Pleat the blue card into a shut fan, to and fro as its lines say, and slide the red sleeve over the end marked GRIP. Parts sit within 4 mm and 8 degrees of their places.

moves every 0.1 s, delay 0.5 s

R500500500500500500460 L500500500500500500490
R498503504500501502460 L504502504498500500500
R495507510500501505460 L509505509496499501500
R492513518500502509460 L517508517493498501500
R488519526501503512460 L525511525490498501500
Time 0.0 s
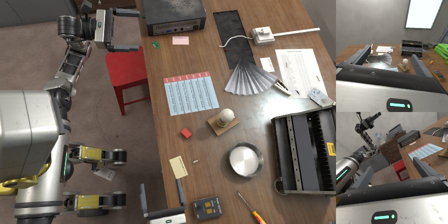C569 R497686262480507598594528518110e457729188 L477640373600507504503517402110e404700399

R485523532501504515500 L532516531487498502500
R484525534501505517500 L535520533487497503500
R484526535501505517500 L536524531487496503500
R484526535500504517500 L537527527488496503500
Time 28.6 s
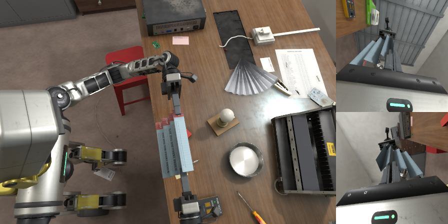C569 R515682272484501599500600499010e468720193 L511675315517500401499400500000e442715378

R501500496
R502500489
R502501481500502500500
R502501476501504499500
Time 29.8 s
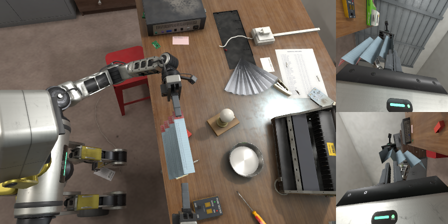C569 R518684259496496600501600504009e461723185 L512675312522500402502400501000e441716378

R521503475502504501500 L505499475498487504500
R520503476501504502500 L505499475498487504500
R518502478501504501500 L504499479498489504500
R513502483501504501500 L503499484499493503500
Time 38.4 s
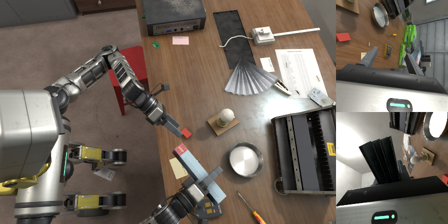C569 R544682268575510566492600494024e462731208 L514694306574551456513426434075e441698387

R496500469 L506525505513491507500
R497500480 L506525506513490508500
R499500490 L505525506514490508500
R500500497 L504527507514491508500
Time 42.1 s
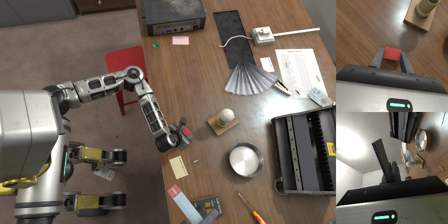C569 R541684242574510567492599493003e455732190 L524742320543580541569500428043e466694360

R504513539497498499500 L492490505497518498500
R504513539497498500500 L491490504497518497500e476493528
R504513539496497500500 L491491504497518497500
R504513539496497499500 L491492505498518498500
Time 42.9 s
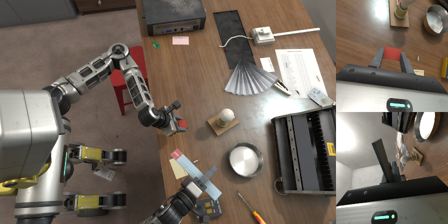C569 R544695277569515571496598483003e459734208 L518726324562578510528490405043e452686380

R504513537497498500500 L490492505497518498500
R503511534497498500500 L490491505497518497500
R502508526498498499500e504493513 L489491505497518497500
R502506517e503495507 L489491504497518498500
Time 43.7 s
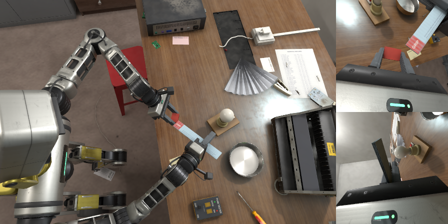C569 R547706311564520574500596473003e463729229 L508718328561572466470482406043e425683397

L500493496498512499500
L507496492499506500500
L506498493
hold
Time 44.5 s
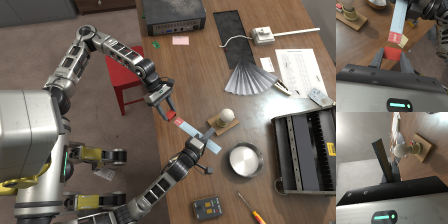C569 R547707313564520575501596473003e464729230 L505711328545567441435479427043e419682399

L511499490
L514498488
L514497488
L514496489
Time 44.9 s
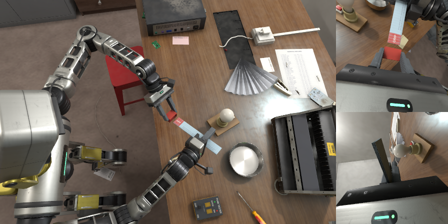C569 R547707313564521574501596473003e464729230 L505711327546566441435479427043e420682399

L512497490e513496495
L506498494500500499500
L502499498
L500500500
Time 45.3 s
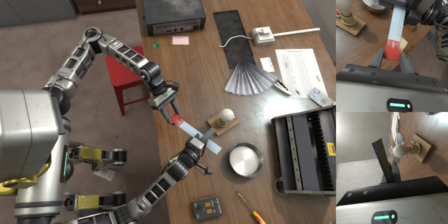C569 R547707313564521574501596473003e464729230 L510711323545566440435479427043e425683397

hold
R500500500500500500540
R500500500500500500540
R500500500500500500540
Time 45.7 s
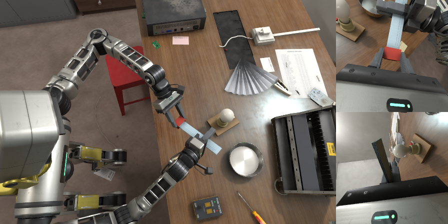C569 R547707313564521574501596473003e464729230 L514710320546566440434480427043e431682395

R500500500500500500515
hold
hold
R499500499
R495499495
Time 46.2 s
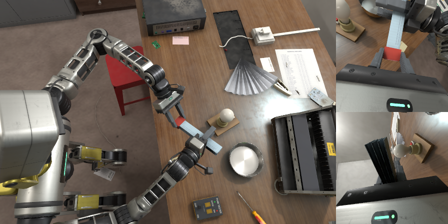C569 R547707313564521574501596473044e464729230 L514710320546566440434480427043e431682395

R490497488 L500501501
R483494480 L499503507501500500500
R476492473 L498507516502500500500
R472490468 L496512527504500500500
R473488465 L494516536505500500500
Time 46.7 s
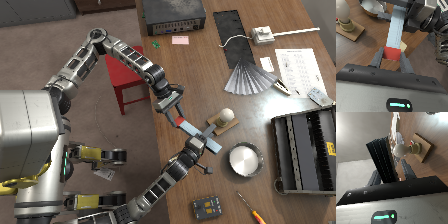C569 R547707313564521574501596473051e464729230 L514710320546566440434480427043e431682395

R483484466 L493519543505499500500
R495480470 L493521546506499500500
R502482478 L493522547507500500500
R503488486 L493522548507500501500
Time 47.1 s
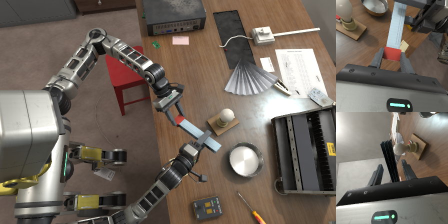C569 R538704303564521574501596473051e459735221 L513712325546567442434481427043e427683397

R502494493 L493522548506499501500
L493522547506499500500
L493522547507500500500
L493522546507500500500
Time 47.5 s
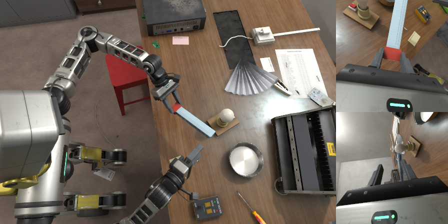C569 R533698290564521574501596473051e459736214 L510719341546571447435487425043e419683399

L494522537505499500500
L496523526503499500500
L498522514502500500500
L499519505
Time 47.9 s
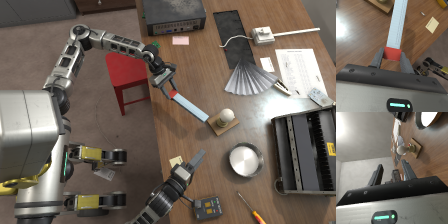C569 R534695286564521574501596473051e460734211 L506730365546577456436494424043e409683401

L500516501
L500514500
L500508500
hold
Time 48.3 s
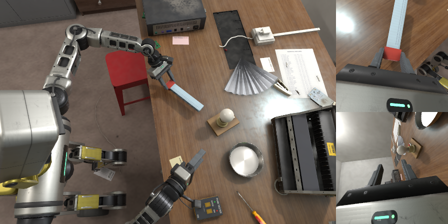C569 R534695286564521574501596473051e460734211 L503740379546580461436499423043e407684401

L500500500
hold
L500500500500500500527
hold
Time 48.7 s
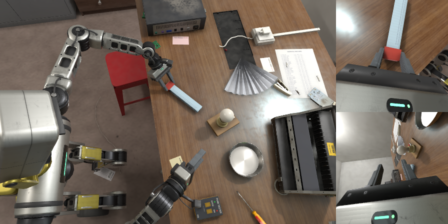C569 R534695286564521574501596473051e460734211 L503747380546580461436500423043e408685401

hold
hold
L500499500
L498493502
L495485504
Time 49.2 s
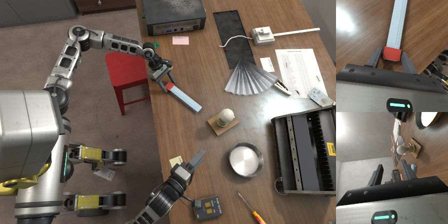C569 R534695286564521574501596473051e460734211 L503747380546580461436500423070e408685401

L492475507
L490466510
L489458509
L490454508
L492456507
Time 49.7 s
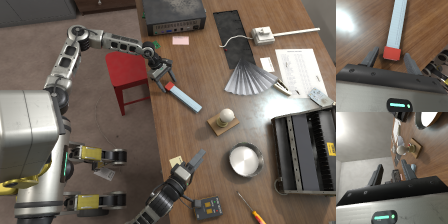C569 R534695286564521574501596473051e460734211 L502744380546580461436500423070e407684401

L494462506
L496472505
L497482503
L499492501
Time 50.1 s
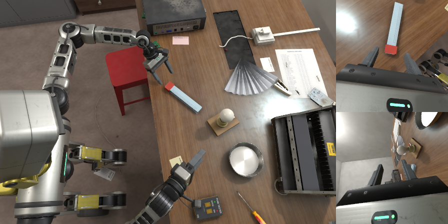C569 R534695286564521574501596473051e460734211 L498726384546580461436500423070e400681402

L500498500
hold
hold
hold
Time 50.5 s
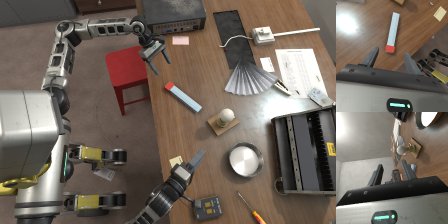C569 R534695286564521574501596473051e460734211 L495713386546580461436500423070e399679402

hold
hold
hold
hold
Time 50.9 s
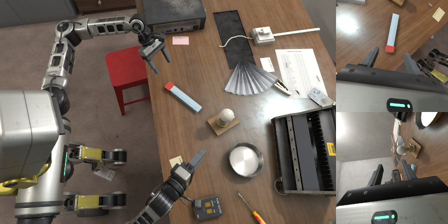C569 R534695286564521574501596473051e460734211 L495713386546580461436500423070e399679402

hold
hold
hold
hold
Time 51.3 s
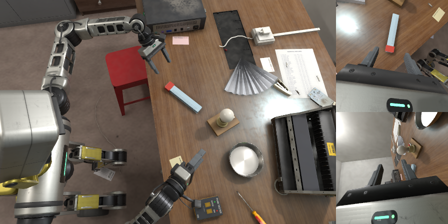C569 R534695286564521574501596473051e460734211 L495713386546580461436500423070e399679402

done
